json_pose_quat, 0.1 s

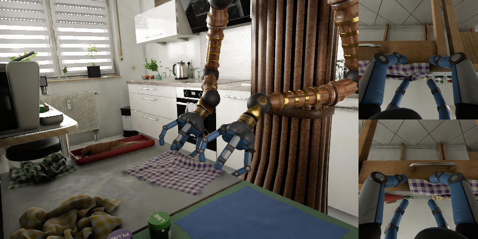R 473 -147 765, 77 0 -64, 46 70 55, 89, tips 0 -54 179, 54 0 179, 0 54 178, -54 0 178. L 474 94 765, 77 -1 -64, -44 71 -54, 84, tips 0 52 178, 52 0 178, 0 -51 178, -51 0 178. Base. Camera 1007 630 1100, -58 -79 -22, -80 60 -5
{"right": {"position": [0.473, -0.147, 0.765], "rotation": [0.389, 0.349, 0.837, 0.164], "gripper": 0.089, "thumb": [0.000, -0.054, 0.179], "index": [0.054, 0.000, 0.179], "middle": [0.000, 0.054, 0.178], "ring": [-0.054, 0.000, 0.178]}, "left": {"position": [0.474, 0.094, 0.765], "rotation": [0.391, -0.342, 0.839, -0.165], "gripper": 0.084, "thumb": [0.000, 0.052, 0.178], "index": [0.052, 0.000, 0.178], "middle": [0.000, -0.051, 0.178], "ring": [-0.051, 0.000, 0.178]}, "base": [0.000, 0.000, 0.000]}

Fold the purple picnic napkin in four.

{"right": {"position": [0.472, -0.148, 0.767], "gripper": 0.082, "thumb": [0.000, -0.049, 0.179], "index": [0.049, 0.000, 0.179], "middle": [0.000, 0.050, 0.178], "ring": [-0.050, 0.000, 0.178]}, "left": {"position": [0.473, 0.094, 0.767], "gripper": 0.080, "thumb": [0.000, 0.051, 0.179], "index": [0.051, 0.000, 0.179], "middle": [0.000, -0.050, 0.179], "ring": [-0.050, 0.000, 0.179]}}
